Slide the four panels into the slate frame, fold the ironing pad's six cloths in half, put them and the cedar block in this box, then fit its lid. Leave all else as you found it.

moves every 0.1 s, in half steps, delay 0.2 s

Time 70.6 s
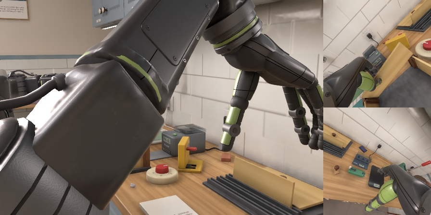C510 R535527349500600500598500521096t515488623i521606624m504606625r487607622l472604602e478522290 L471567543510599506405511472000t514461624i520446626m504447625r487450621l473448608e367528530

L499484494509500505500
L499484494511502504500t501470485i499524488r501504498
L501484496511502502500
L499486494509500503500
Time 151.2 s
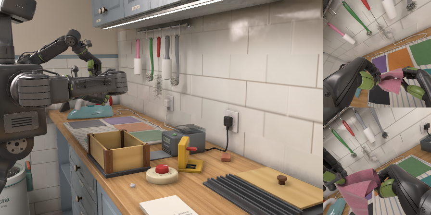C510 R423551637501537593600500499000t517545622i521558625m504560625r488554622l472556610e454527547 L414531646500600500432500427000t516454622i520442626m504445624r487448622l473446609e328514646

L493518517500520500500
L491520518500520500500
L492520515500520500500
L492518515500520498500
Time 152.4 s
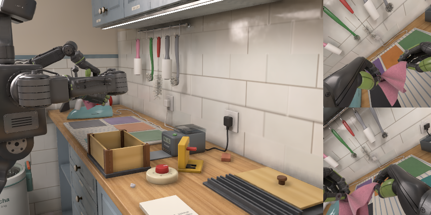C510 R423551637501537593600500499000t517545622i521558625m504560625r488554622l472556610e454527547 L410541656501600500411500455000t516454622i520442626m504445624r487448622l473446609e317522646

L499498496
hold
Lt501489495i500510496m500499500r500496500l499496501
Lt500509501i501497499m500489501r500488500l499491501
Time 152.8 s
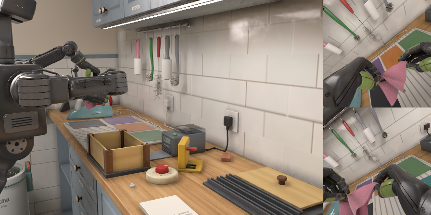C510 R423551637501537593600500499000t517545622i521558625m504560625r488554622l472556610e454527547 L410541656501600500411500455000t516454622i520442626m504445624r487448622l473446609e317522646

Lt499524503i500486500m500484502r501484500l499481500
Lt499528503i500484500m500483501r500483500l500487500
Lt499519501i500488500r500489500l501492499
Lt500507500i500496500m500496500r500494500l501494499
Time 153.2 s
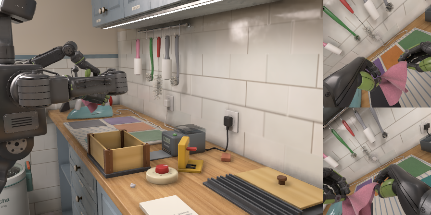C510 R423551637501537593600500499000t517545622i521558625m504560625r488554622l472556610e454527547 L410541656500600500411500455021t515469624i521433625m504432625r488434622l472432610e317522646

hold
hold
hold
hold
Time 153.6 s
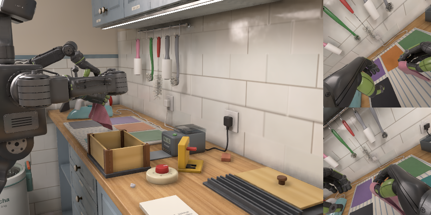C510 R423551637501537593600500499000t517545622i521558625m504560625r488554622l472556610e454527547 L410541656500600500411500455041t515481624i521425625m504425625r488425622l473424609e317522646

hold
hold
L501496496
hold
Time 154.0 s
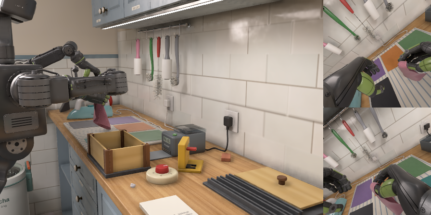C510 R423551637501537593600500499000t517545622i521558625m504560625r488554622l472556610e454527547 L410541656500600500411500455040t515481624i521426625m504425625r488425622l473424609e317522646

hold
hold
hold
hold
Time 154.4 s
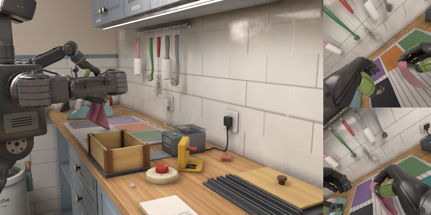C510 R423551637501537593600500499000t517545622i521558625m504560625r488554622l472556610e454527547 L410541656500600500411500455040t515481624i521426625m504425625r488425622l473424609e317522646

R501496496498498498500 L498496498500502500500
R501492496495496497500 L498492500
R499490496493494495500 L496488501500504500500
R499488496491490493500 L496484503500506502500
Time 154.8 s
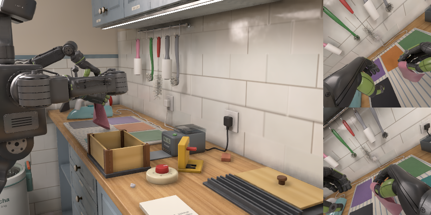C510 R423551637501538593600499500000t517545622i521558625m504560625r488554622l472556610e455526546 L410541656500600500410500456040t515481624i521426625m504425625r488425622l473424609e317522646

R501484496487488492500 L495482507500508502500
R501484496484488490500 L495480507500508500500
R500482498484486488500m501495498 L493480507500508500500
R500482498484486488500 L493480509502508500500
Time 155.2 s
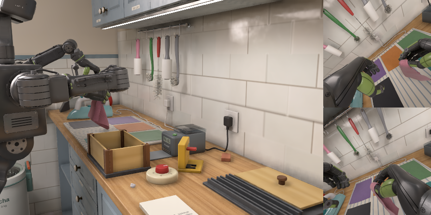C510 R423549637496547588599493508000t517545622i521558625m504560625r488554622l472556610e457521545 L409537658500600500408500461040t515481624i521426625m504425625r488425622l473424609e317521646

R500482498484486490500 L493484507502508500500
R499482496484486490500 L493488507500508500500
R501484496484486488500m500495498 L493492507500506498500
R502484498486486488500 L493496507500506498500
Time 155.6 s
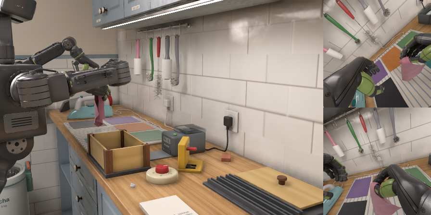C510 R422546637491557582597487519000t517545622i521558625m504560625r488554622l472556610e458515542 L407535660500600500406500466040t515481624i521426625m504425625r488425622l473424609e317520646

R500484498486486490500 L491498507502508498500
R498482498484486490500l500499500 L491500506502508498500
R500482498484486488500 L493500505500508498500
R500484498484486488500 L493500505500508498500
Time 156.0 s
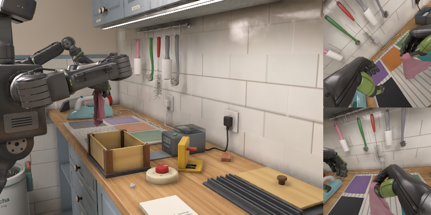C510 R422544637488567574594482531000t517545622i521558625m504559625r488554622l472556610e459510540 L406534663502600500404502471040t515481624i521426625m504425625r488425622l473424609e315521645

R500484498484488490500 L493500505500508498500
R500484498484488490500 L491500507502508498500
R498484498484486488500 L491500506502508498500
R498484498484486488500 L493500505500508498500
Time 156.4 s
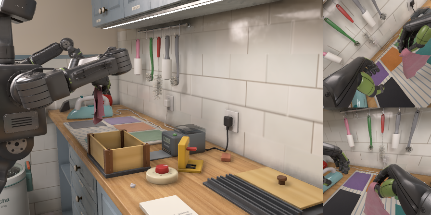C510 R422541637488576564588479542000t517545622i521558625m504559625r488554622l472555610e458505539 L404535665503600500403503477040t515481624i521426625m504425625r488425622l473424609e313522645

R498484498484486490500 L493500507500508500500
R500484498484486490500m500495498 L491500506502508500500
R500484498486486490500 L493500505502508498500
R498484498486486488500 L493500505500506498500
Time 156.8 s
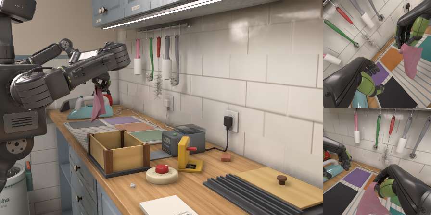C510 R422538637488584552582478554000t517545622i521558625m504559625r488554622l472555610e457501539 L403536667504600500402504483040t515481624i521426625m504425625r488425622l473424609e312523645

R498484498484486488500 L491498506500506498500
R498484498484486490500 L491500506502508498500e491494497
R498484498484486490500 L493500505502508498500e491498497
R498486498484486488500 L493498507500508498500
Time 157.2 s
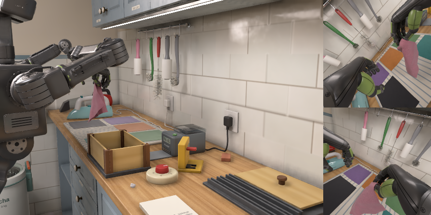C510 R422535637491591540573479566000t517544622i521558625m504558625r488554622l472555610e455497539 L401536669506600501401506489040t515481624i521426625m504425625r488425622l473424609e311523645

R498484498484488488500 L491500507500508498500
R498484498484488490500 L491500506500508498500
R496486499486486490500 L491500506500508498500
R497486496486486490500t500513494 L493500505502508498500
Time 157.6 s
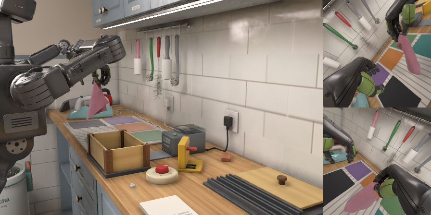C510 R422533637495596528565482574000t518544622i521558625m504558625r488554622l472555610e451494540 L399537671507600500400507494040t515481624i521426625m504425625r488425622l473424609e310523644

R497484496484486488500 L493500505502508498500
R498486498484486488500 L493500505500508498500
R498488498486488490500 L493500505500506500500
R498488498489490494500 L494500503500506500500
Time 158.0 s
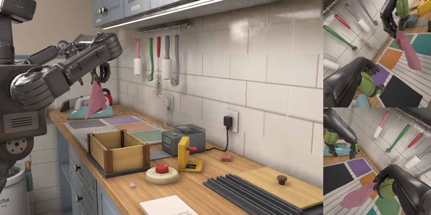C510 R421531636500599517555486582000t518544622i521558625m504558625r488554622l472555610e448492542 L398537673509600500400509501040t515481624i521426625m504425625r488425622l473424609e309524644

R497490496493494495500 L496498501
R499494496495496497500
R499496496 L500496498502502500500
hold
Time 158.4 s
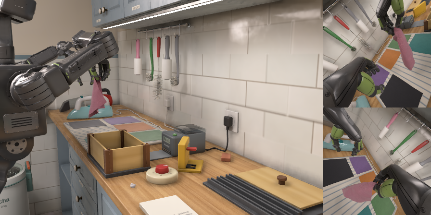C510 R421529636505599509549490586000t518544622i521558625m504558624r488554622l472555610e445492543 L397538674509600499401509504040t515481624i521426625m504425625r488425622l473424609e310524644

hold
hold
hold
hold
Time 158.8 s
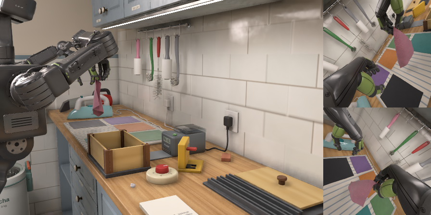C510 R421529636505600509549490587000t518544622i521558625m504558624r488554622l472555610e445492543 L397538675510600500401510505040t515481624i521426625m504425625r488425622l473424609e310524644

hold
hold
hold
hold
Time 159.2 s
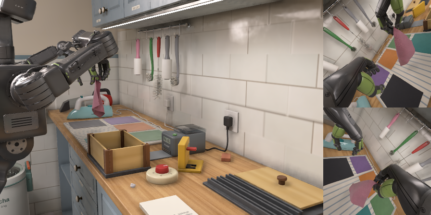C510 R421529636505600509549490587000t518544622i521558625m504558624r488554622l472555610e445492543 L397538675510600500401510505040t515481624i521426625m504425625r488425622l473424609e310524644

hold
hold
hold
hold
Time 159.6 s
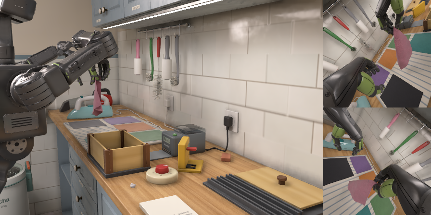C510 R421529636505600509549490587000t518544622i521558625m504558624r488554622l472555610e445492543 L397538675510600500401510505040t515481624i521426625m504425625r488425622l473424609e310524644

hold
hold
hold
hold
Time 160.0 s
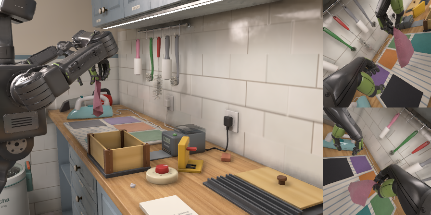C510 R421529636505600509549490587000t518544622i521558625m504558624r488554622l472555610e445492543 L397538675510600500401510505040t515481624i521426625m504425625r488425622l473424609e310524644

hold
hold
hold
hold
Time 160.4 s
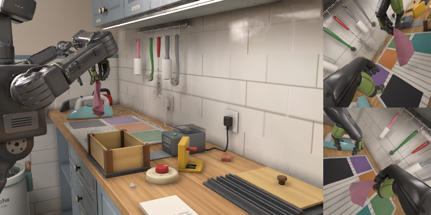C510 R421529636505600509549490587000t518544622i521558625m504558624r488554622l472555610e445492543 L397538675510600500401510505040t515481624i521426625m504425625r488425622l473424609e310524644

hold
hold
hold
hold
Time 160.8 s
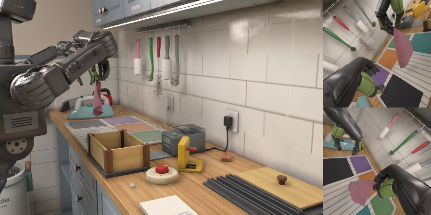C510 R421529636505600509549490587000t518544622i521558625m504558624r488554622l472555610e445492543 L397538675510600500401510505040t515481624i521426625m504425625r488425622l473424609e310524644

hold
hold
hold
hold
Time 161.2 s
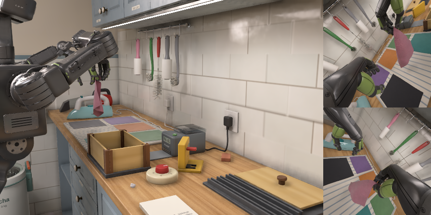C510 R421529636505600509549490587000t518544622i521558625m504558624r488554622l472555610e445492543 L397538675510600500401510505040t515481624i521426625m504425625r488425622l473424609e310524644

hold
hold
hold
hold
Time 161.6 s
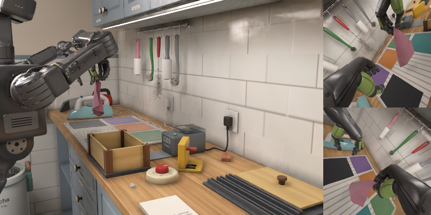C510 R421529636505600509549490587000t518544622i521558625m504558624r488554622l472555610e445492543 L397538675510600500401510505040t515481624i521426625m504425625r488425622l473424609e310524644

hold
hold
hold
hold
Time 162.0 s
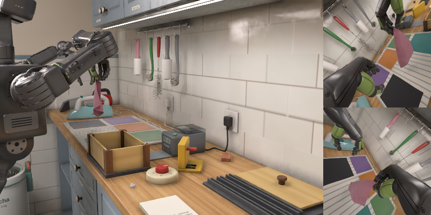C510 R421529636505600509549490587000t518544622i521558625m504558624r488554622l472555610e445492543 L397538675510600500401510505040t515481624i521426625m504425625r488425622l473424609e310524644

hold
hold
hold
hold
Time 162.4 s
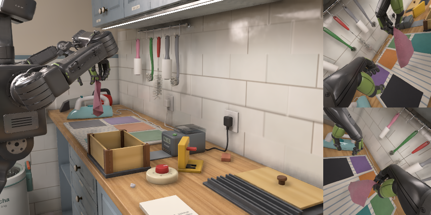C510 R421529636505600509549490587000t518544622i521558625m504558624r488554622l472555610e445492543 L397538675510600500401510505040t515481624i521426625m504425625r488425622l473424609e310524644

hold
hold
hold
R503498495500502498500 L499498494498498498500
R505498493500506498500 L501500492495494497500
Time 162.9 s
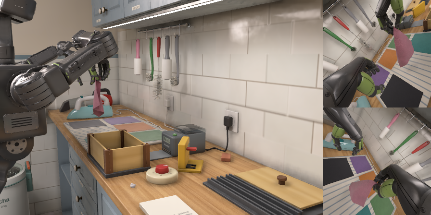C510 R421529636505600509549490587000t518544622i521558625m504558624r488554622l472555610e445492543 L397538675510600500401510505040t515481624i521426625m504425625r488425622l473424609e310524644

R507498491500510500500 L502500488493492497500
R508500489500514500500 L503502483491488495500r500499500l500499500
R514500486500518500500 L505504479489486494500
R514500486500522500500 L506504477487484492500t500501500i500499500m500499500
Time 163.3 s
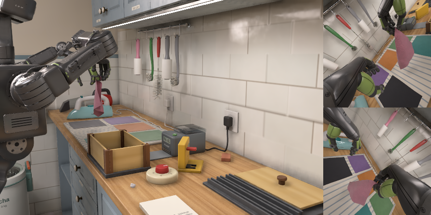C510 R423529635506600508555490583000t518544622i521558625m504558624r488554622l472555610e445491543 L397538673512599496401512498040t515481624i521426625m504425625r488425622l473423609e308525644

R516500485500522500500 L506504477487482492500
R516500485500522500500 L507506479487482492500
R516500485500522500500 L507504479487484492500
R516500485500522500500 L506504477487484492500r500499500l500499500
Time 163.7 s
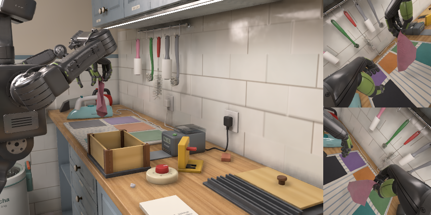C510 R426530633507600507568490573000t518544622i521558625m504558624r488554622l472555610e444490543 L399540668519597488403517484042t515482624i521425626m504425625r488425622l473423609e303526642

R516500485500522498500 L506506477487482492500
R514500484500522498500 L504506477487482492500
R514500484500522500500 L504504477487484492500
R516500485500524500500 L506504477487484492500t500501500i500499500m500499500
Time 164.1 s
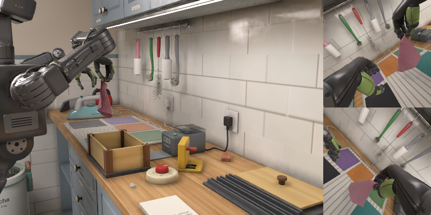C510 R429530630508599506579490560000t517544622i521558625m504558624r488554622l472555610e442489544 L401541664527594480407520469042t515482624i521425626m504425625r487424622l473422609e299527641

R516502485500522500500 L508504476487482492500
R516502485500522500500 L506506477485482492500
R516500485500522500500 L504506477487484492500
R514500486500522500500 L504506477487484492500r500499500l499499500
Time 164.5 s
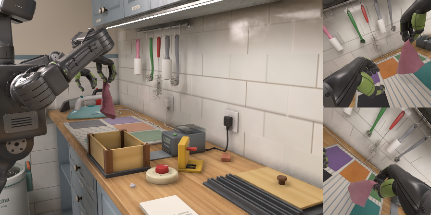C510 R433531628509600504588490546000t517544622i521558625m504558624r488554622l472555610e441489544 L402543659535590474413521455044t515482624i521424626m504424625r487424622l473422609e295528639

R514500486500522500500 L506506477487482492500
R516500485500522498500 L506506475487482492500t500501500l500499500
R516500485500522498500 L506504475487482492500
R516500485500522500500 L508504474485484492500
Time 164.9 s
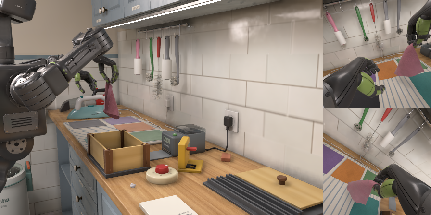C510 R436531625510599503595490530000t517544622i521558625m504558625r488554622l472555610e440489545 L404544654544585471421521442044t515483624i521424626m504424625r487423622l472421609e291528637

R516502485500522500500 L515506467485484494500
R516502485500524500500 L522508460487482494500
R516500485500522500500i499489496 L527508455487482492500
R516500485500522500500 L529508451486482490500
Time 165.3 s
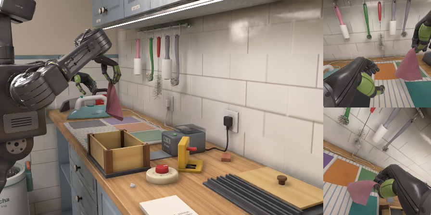C510 R440532622510599501599490511000t516544622i521558625m504558625r488554622l472555610e438489546 L408546647554578468432517429045t515483624i521424626m504424625r487423622l473421609e290528636

R514500484500522500500 L528508449487484492500
R514500486500522500500 L530508449487484492500
R516500485500522500500 L531508451487482492500e531506515
R516502485500522500500 L531508451485482492500
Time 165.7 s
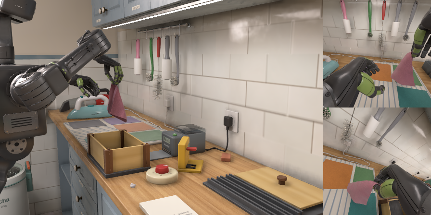C510 R443532620510600500599490497000t516544622i520558625m504558625r488554622l472555610e437490548 L414548638561572468441514420045t515483624i521424626m504424625r487423622l473421609e294530638

R516502485500522500500 L530506449485482492500
R516500485500522498500 L528508449487482492500
R516500485500522498500 L529508451487482492500
R514500486500522500500 L529508451487484492500
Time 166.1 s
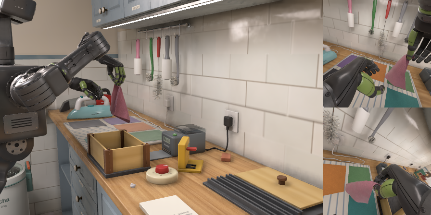C510 R447533617510599498597490478000t516544622i520557625m504559625r488554622l472555610e436492549 L422551626571564470455507411045t515483624i521424626m504424625r487423622l473421609e303533642

R514500486500520500500 L527508455487486492500
R512500488500516500500 L522506462489486494500
R506500489500512500500e493500505 L516502471493490495500
R503500491500508500500e491496506 L511502480495494497500
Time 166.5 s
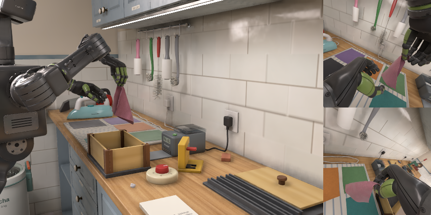C510 R450534615509599496593490465000t516544622i520557625m504558625r488554622l472555610e435494550 L427552618577557472465501406045t515483624i521424626m504424625r487423622l473421609e316538645

L504500489
Rr500499500
R501496496 L499498496
hold
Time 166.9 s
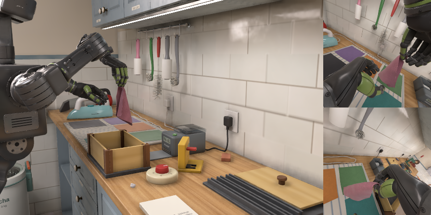C510 R450534615509599496592490462000t516545622i520557625m504557624r488554622l472555610e434493551 L428553616578556472467500406045t515483624i521424626m504424625r487423622l473421609e319540645

R501498496
hold
hold
hold
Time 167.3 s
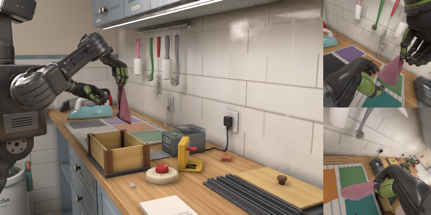C510 R451534615509599496592490463000t516545622i520557625m504557624r488553622l472555610e435493551 L428553616578556472467500406045t515483624i521424626m504424625r487423622l473421609e319540645

hold
hold
hold
hold
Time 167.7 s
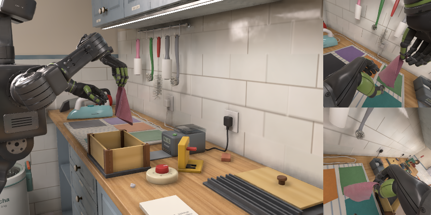C510 R451534615509599496592490463000t516545622i520557625m504557624r488553622l472555610e435493551 L428553616578556472467500406045t515483624i521424626m504424625r487423622l473421609e319540645

hold
hold
hold
hold
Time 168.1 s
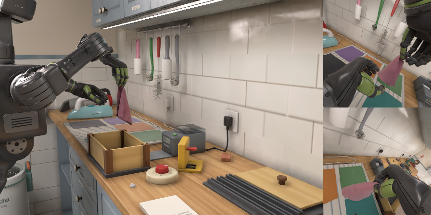C510 R451534615509599496592490463000t516545622i520557625m504557624r488553622l472555610e435493551 L428553616578556472467500406045t515483624i521424626m504424625r487423622l473421609e319540645

hold
hold
hold
hold
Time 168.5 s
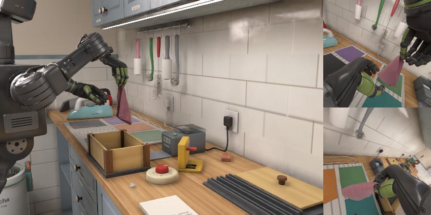C510 R451534615509599496592490463000t516545622i520557625m504557624r488553622l472555610e435493551 L428553616578556472467500406045t515483624i521424626m504424625r487423622l473421609e319540645

hold
hold
hold
hold
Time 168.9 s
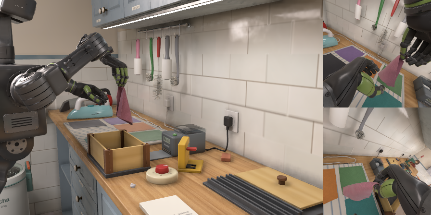C510 R451534615509599496592490463000t516545622i520557625m504557624r488553622l472555610e435493551 L428553616578556472467500406045t515483624i521424626m504424625r487423622l473421609e319540645

hold
hold
hold
hold
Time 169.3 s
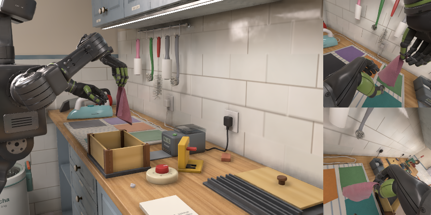C510 R451534615509599496592490463000t516545622i520557625m504557624r488553622l472555610e435493551 L428553616578556472467500406045t515483624i521424626m504424625r487423622l473421609e319540645

hold
hold
hold
R499498496500498500500 L496496501502502502500
